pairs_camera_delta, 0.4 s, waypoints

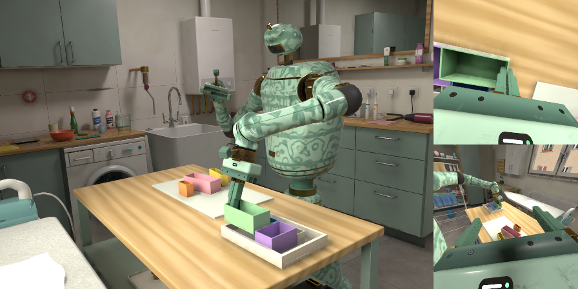R -6 -220 1520, -2 26 -97, -97 -24 -5, 110. L 42 162 940, -23 97 -1, -59 -13 80, 2. Base. Camera 425, -5 -98 -19

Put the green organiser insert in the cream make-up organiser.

R: position x=+0 y=+0 z=+0 | L: position x=+3 y=+11 z=+2 rotation rx=-0.1 ry=+0.0 rz=+0.0 grip=-1 | base forward=+0 left=+0 turn_left=+0.0
